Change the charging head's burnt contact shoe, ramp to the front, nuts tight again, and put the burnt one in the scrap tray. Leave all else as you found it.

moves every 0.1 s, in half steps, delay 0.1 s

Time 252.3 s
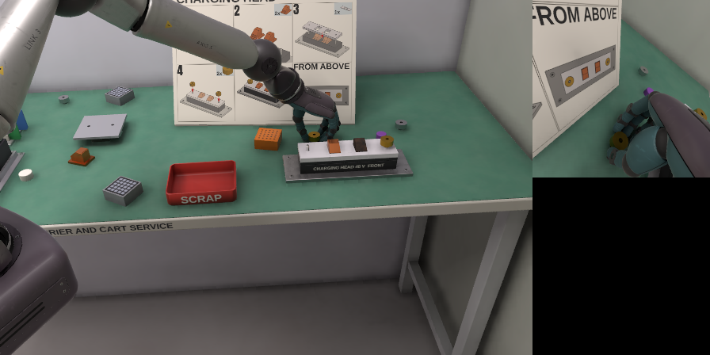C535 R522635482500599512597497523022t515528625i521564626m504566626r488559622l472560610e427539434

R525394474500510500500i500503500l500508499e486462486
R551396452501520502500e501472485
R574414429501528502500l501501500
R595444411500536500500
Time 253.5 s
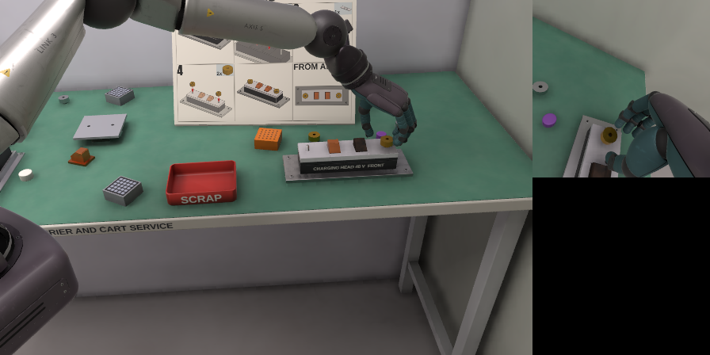C535 R554619454504599512598498481035t515522625i521572626m504572626r488572622l472574609e441543430

hold
hold
hold
hold
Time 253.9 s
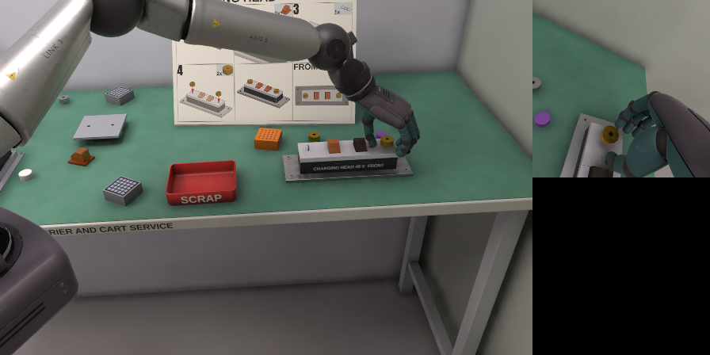C535 R555623453505599512598498480035t515522625i521572626m504572626r488572622l472574609e442546431

R480498490t500502500i500499500m500499500r500498500l500498500e480498509
R466498493t500506499i500496499m500498499e469494513
R478496544t500501500i500499500m500499500e479524518
R504494607t500505499i500497499m500498499r500496500l500496500e511564513
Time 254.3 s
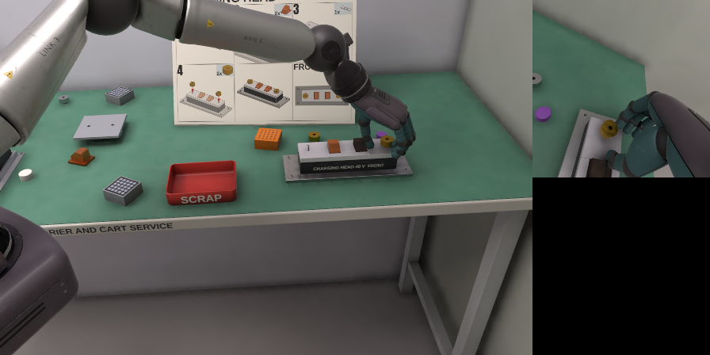C535 R552623452505599512598498480029t516526624i521570625m504571625r488570622l472572609e440545431

R531498616t500508498i500492498m500497499r500495500l500495500
R549500572t501512497i500487498m500496499
R541502483r501497499l500501500
R515498395t499491502i500504501m500500501r501500499l500504500
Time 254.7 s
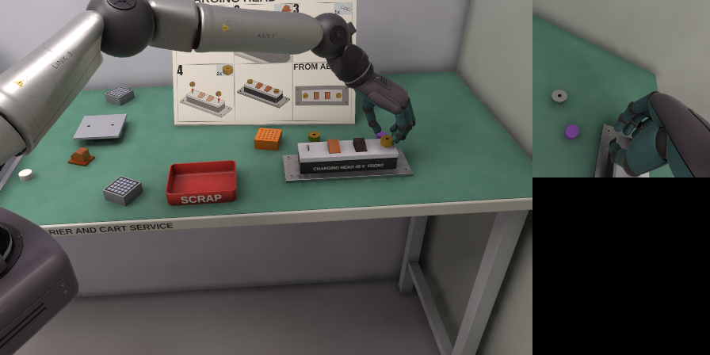C535 R557623466504599511598498480015t516535622i521564624m504568624r487567622l472567609e444554432

R478496374
R442498417r500502500
R445502488t493498500
R475500583t497501500
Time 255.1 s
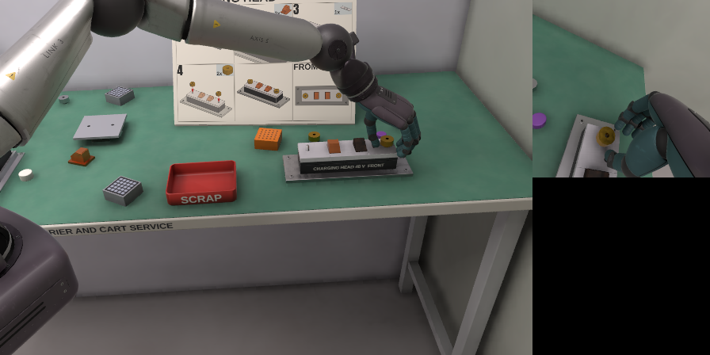C535 R554623451505599512598498480030t516524624i521568625m504568625r488569622l472571609e442546430

R511500630
R539502603
R548502532i501496500
R528498435i500499500e519488487
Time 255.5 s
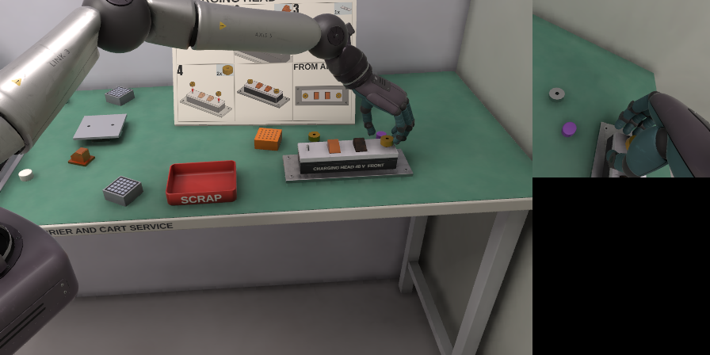C535 R556623465505599511598498480030t515524624i521569625m504570626r487571622l472571609e443553432

R499496373e486442490
R459496391e454432502
R438500452e443454512
R458500543t498504499e464510519
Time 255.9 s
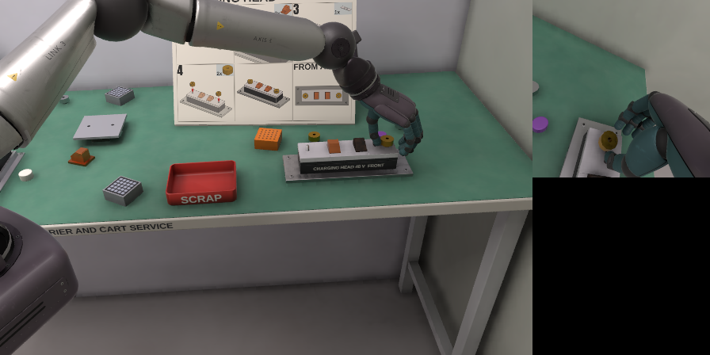C535 R557622453505599512598498480032t517522625i521569625m504569626r488570622l472571609e443548431

R492498620t500501500
R528500620
R548502574i501493499
R540502481i500498500
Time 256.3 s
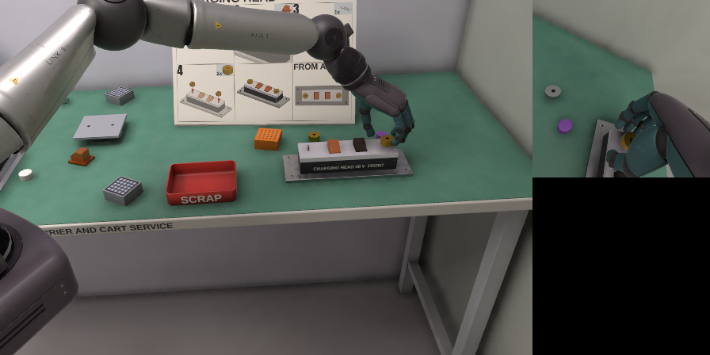C535 R555622464505599511598498480030t515525625i521569625m503571626r487573622l472571609e442552433

R517498392
R480496373
R444498416
R445500494t495504499
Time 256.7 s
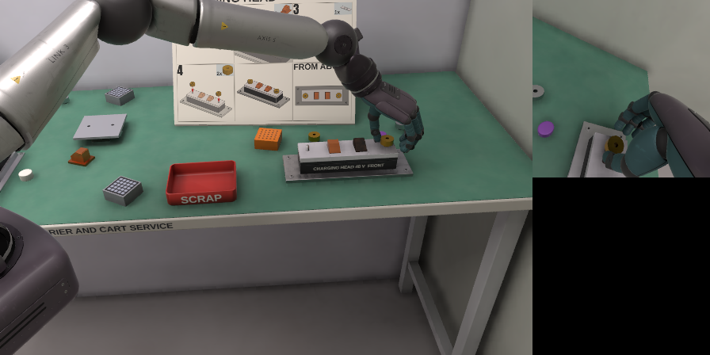C535 R557622453505599512598498480032t518521625i521568625m504569626r488570622l472571609e445549430

R474500586t499502499
R509500631
R539502603500500500500e551584501
R548502532i501496499e551552488
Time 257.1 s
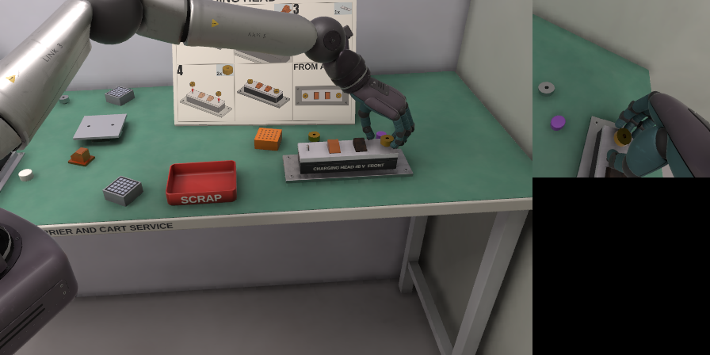C535 R554622462505599511598498479032t515525624i520570626m503573627r487571622l472571609e441549432

R528500437
R499496373
R459496391i500501500
R437500450t498501500
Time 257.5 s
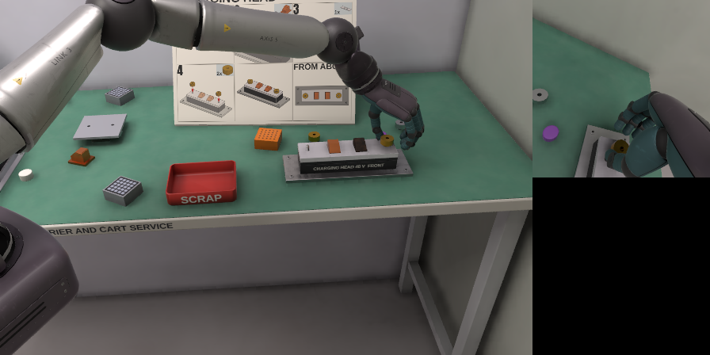C535 R559622458505599512598498480029t517524624i521568625m504569626r488570622l472571609e445551431

R458500543t497504500
R493500622t499501500
R528500620
R549502572i501493500
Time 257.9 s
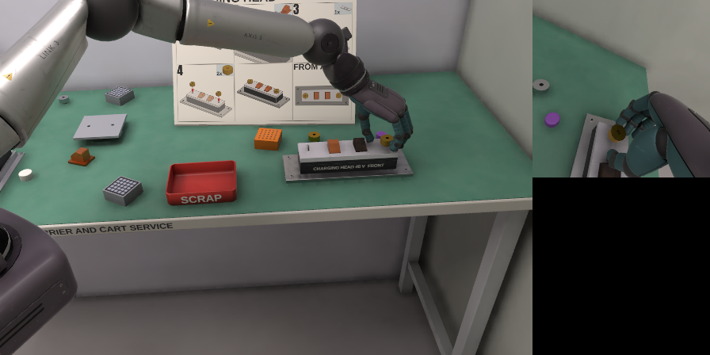C535 R554622459505599511598497479033t515525624i521572625m503573627r488570622l472571609e440548433

R539502479i500498500
R517498392e503460486
R478496374
R444496416
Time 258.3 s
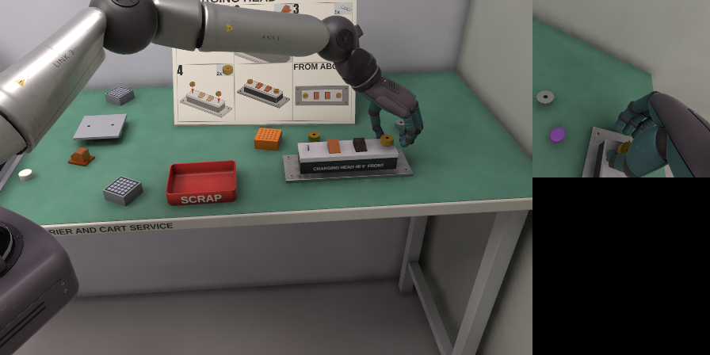C535 R559622458505599512598498480030t517524625i521569625m504569626r488570622l472571609e446553431

R447500494
R474500586
R509500633
R539502603
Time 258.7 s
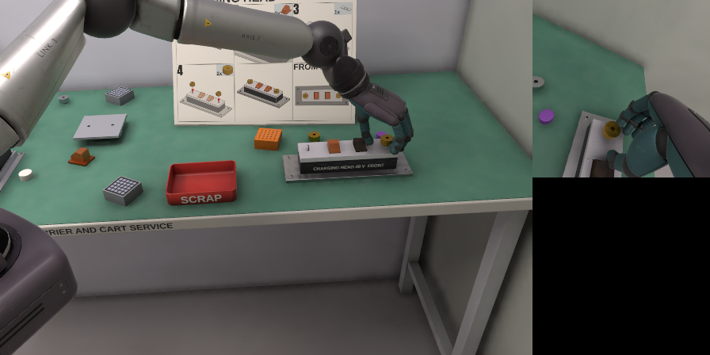C535 R553622456505599512598497479032t515524624i520574626m504569626r488570622l472571609e439547432

R548502532
R529500434
R499496373e487436488
R459496391e454430502
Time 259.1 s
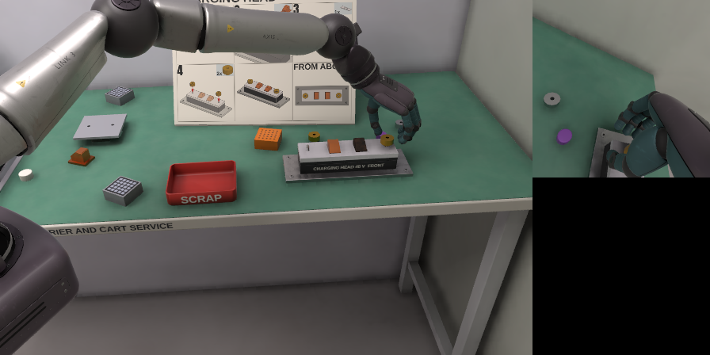C535 R559622461505599511598498480029t515524624i521569625m504569626r488570622l472571609e446554431

R437500450
R458500543
R492498620
R528500620
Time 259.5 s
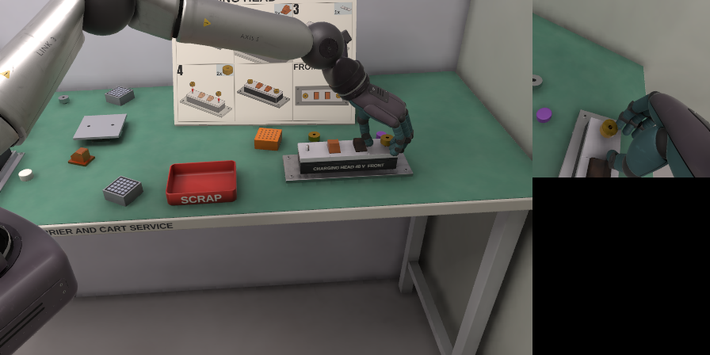C535 R552622454505599512598497479031t515524624i520572626m504569626r488570622l472571609e439546432

R547502572i501493499
R540502481i500498500
R517498392
R478496374e469432496
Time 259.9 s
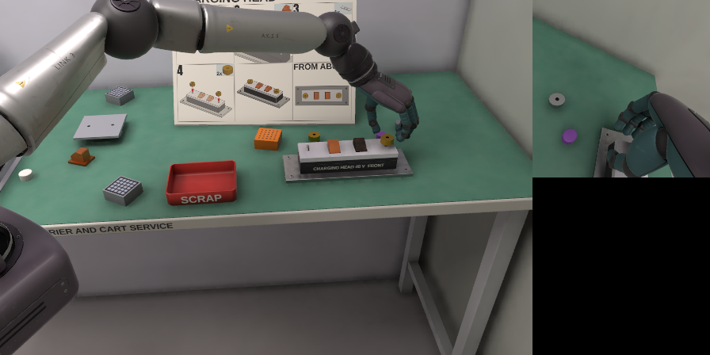C535 R558622463505599511598498480029t515525624i521568625m504569626r488570622l472571609e446555432

R444498416e443438508
R445500494
R474500586
R511498630
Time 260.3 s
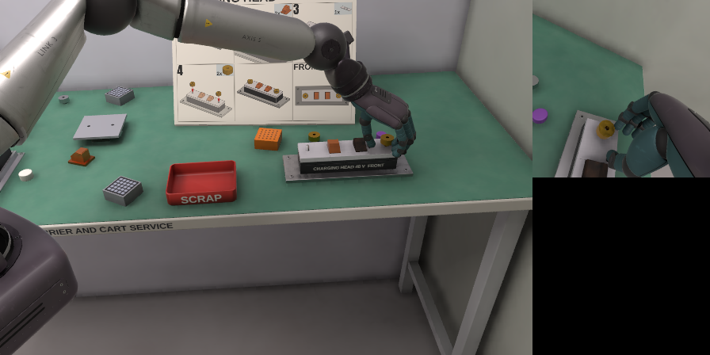C535 R552622452505599512598497479030t515524624i521569626m504569626r488570622l472571609e440545432

R539502603
R548502532
R528500435
R499496373e487438488
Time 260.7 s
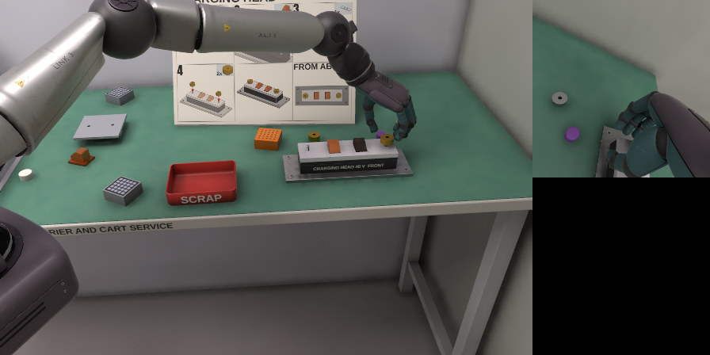C535 R558622465505599511598497480029t515524624i521568626m504569626r488570622l472571609e445555432

R459496391e456430501
R438500452e443456514
R459500545e463512522
R493500622t500501500e504566518
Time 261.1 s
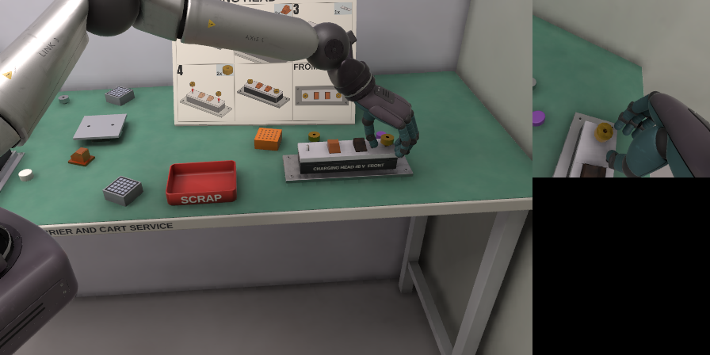C535 R553622451505599512598498480029t515524624i521568626m504569626r488570622l472571609e441546431

R528500620e541582502
R548504570e560566485
R539502478
R516498390
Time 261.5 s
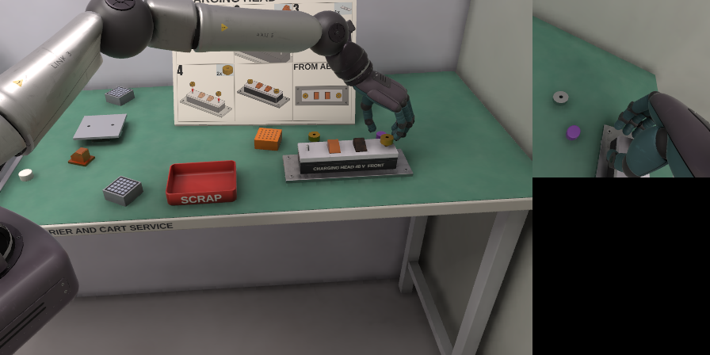C535 R557622466505599511598497480029t515525624i521569626m504569626r488570622l472571609e444555433

R478498374
R444498416
R446502496
R474500588
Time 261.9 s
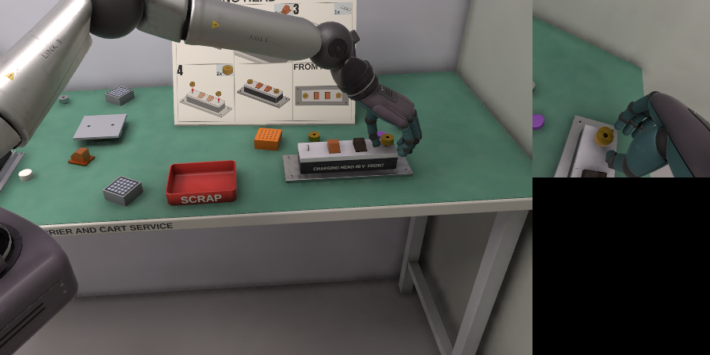C535 R554622451505599512598498479030t515524624i521568626m504569626r488570622l472571609e442547431

R509500631
R538502599
R544504535
R522500467r500496499e518502491
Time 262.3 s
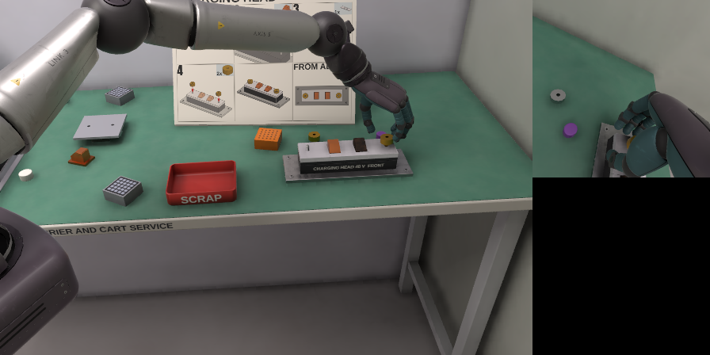C535 R556622466505599511598497480029t515525624i521569626m504569626r487571622l472571609e442553433

R495496432e485472501
R479496442
R481498464
hold
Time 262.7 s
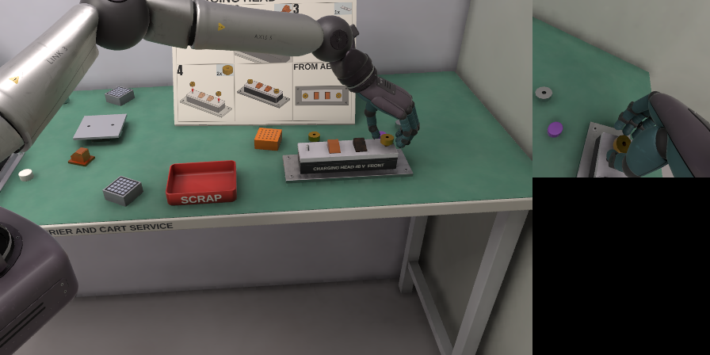C535 R556622458505599512598498480029t515525624i521568626m504569626r487569621l472571609e443551432

hold
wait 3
Rt500501500i500498500m500498500r500499500l500499500
R499500498500496500500t500505500i500494500m500494500r500495500l500495500
R499500498500494500500
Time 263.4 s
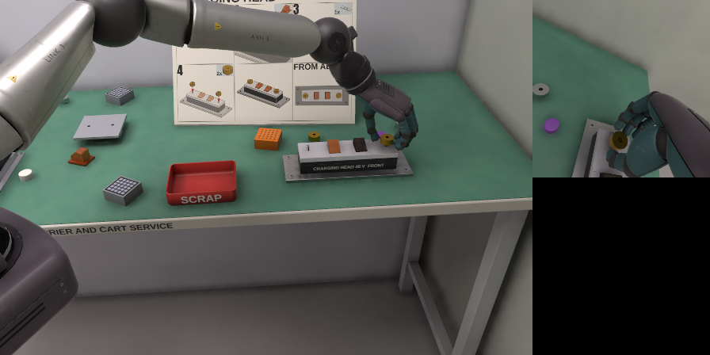C535 R556622457505599512598498480028t515525624i521568626m504568626r487569621l472571609e442550432

R499498496500488500500t500505500i500494500m500494500r500495500l500495500
R499498496500480500500t500504500i500494500m500499500r500495500l500494500
R499498498500472500500t500503499i500497499m500498499r500493500l500493500
R499498498500466500500t501509497i500495498m501497498
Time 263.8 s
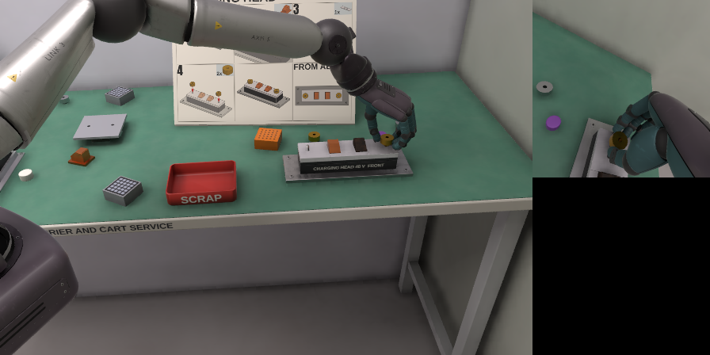C535 R556622457504599512599498487019t515529625i521562626m504564626r487562621l472563610e442548431

R499498496500462500500t501512496i500494497m501496498
R499494496502462499500t501509497i500495498
R499488498502472499500t500509498i499494499m500495499r500499500l500499500
R499480498
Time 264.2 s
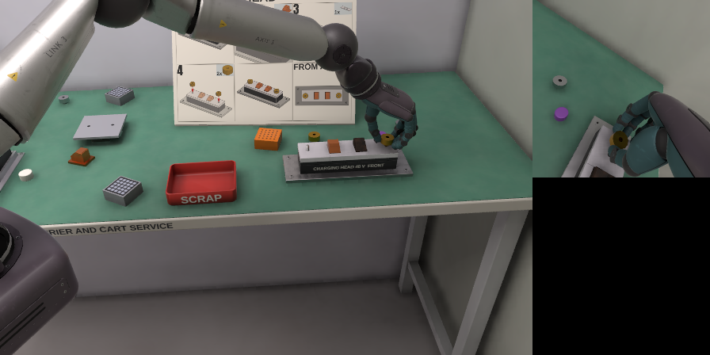C535 R555622457502599512600498506017t515530624i522562625m504564625r487557621l472559609e446541426

R503466497i499494498
R514452491500496500500
R544452474500494500500
R578462457500490500500
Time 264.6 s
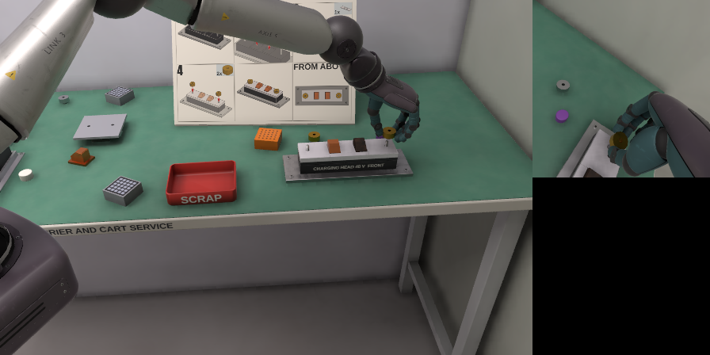C535 R557617456501599513599497511017t515530624i521562625m504563626r487557621l472559609e448537423

R607484443500486500500
R617510437500484500500
R608546440502486499500t501511497
R586578450502488499500t501512497i500494499e591592446
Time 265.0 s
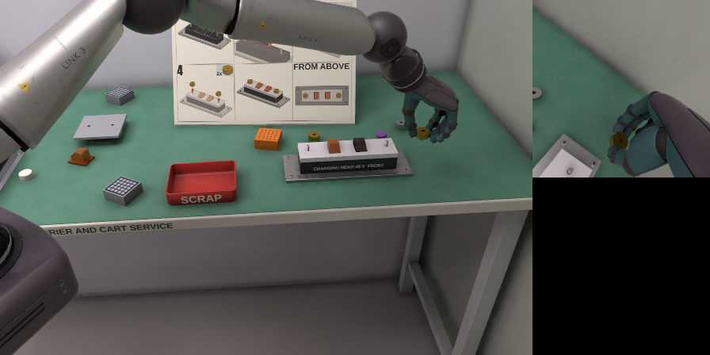C535 R572615448500599512598498519017t515530624i521562625m504563626r487557621l472559609e460540415

R556596467t501514496i500493498m500495498
R531596480
R512576492
R504554494
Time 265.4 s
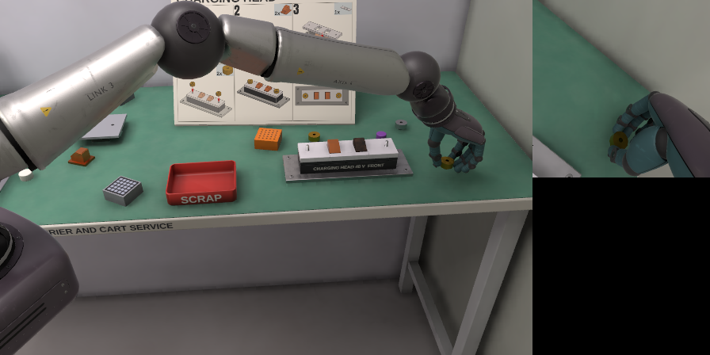C535 R582629443499599512597498523017t515530624i521562625m504563626r487557621l472559609e473553408

R499530498
hold
hold
R497500499
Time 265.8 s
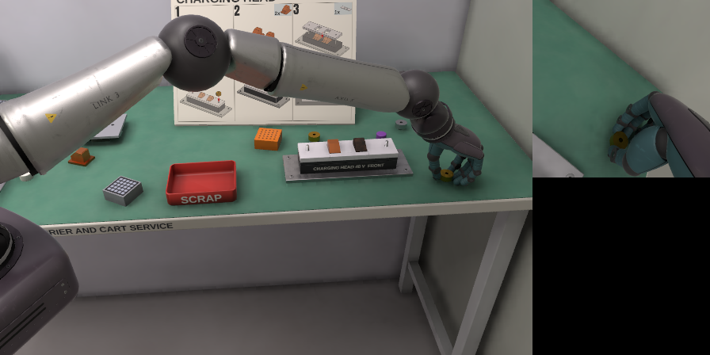C535 R582635443499599513597498523017t515530624i521562625m504563626r487557621l472559609e474557407

hold
hold
hold
R497500499500498500500t501510497i500494498m500496498
Rt500503499i500498499m500499499
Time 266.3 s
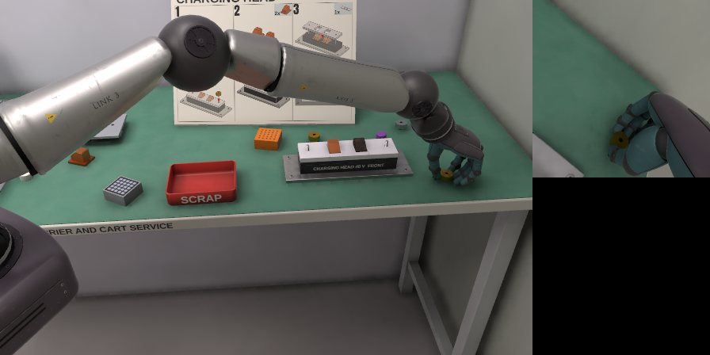C535 R582635443500599513597498523017t515530624i521562625m504563626r487557621l472559609e474557407

R497498499t500499500i500501500m500501500r500501500l500501500
R497494499t500497500i500503500m500503500r500504500l500504500
R497476499t500495500i500505500m500505500r500506500l500506500
R496450499500498500500t500483500i500517500m500517500r500519500l500518500
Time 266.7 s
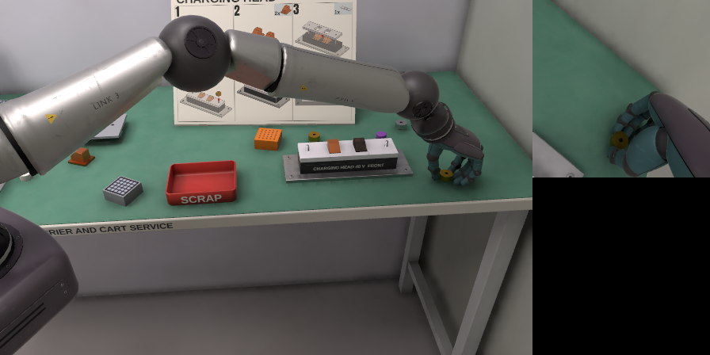C535 R582635443499599513597498523021t515528624i521563625m503565626r487558621l472560609e474557407

R484416504499490498500t500479500i500522500m500521500r500525500l500524500
R469394507497476499500t500484500
R438394516497450499500r500512500l501509499
R408410522495424498500l501503500
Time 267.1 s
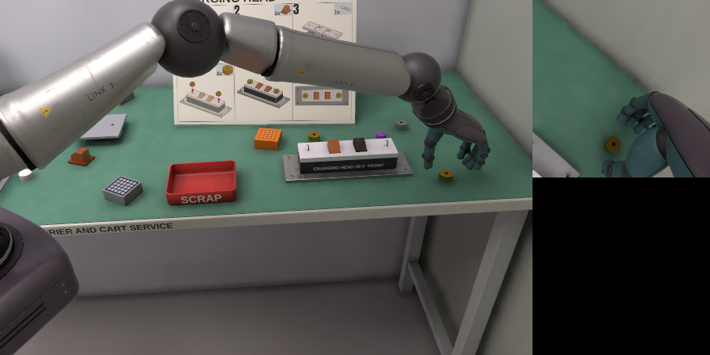C535 R581625444499599512596497528061t515509624i522584625m503585626r487582622l472584610e473550407

R384440531492402496500l501502500e479396452
R371466536492390496500l500503500e485420452
R363484539494384494500e493442456
R361496539495382493500e497460463
